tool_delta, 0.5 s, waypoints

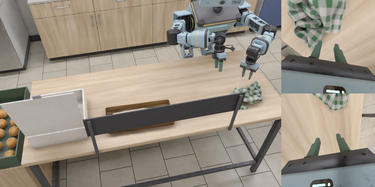R 484 1171 1372, 6 96 -26, 18 -26 -95, 50. L 705 1277 1398, 2 100 -6, -76 5 65, 38. Base. Camera 1386, -2 71 70, 100 3 0

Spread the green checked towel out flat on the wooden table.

R500500500 L532518558494495473500 B500500500
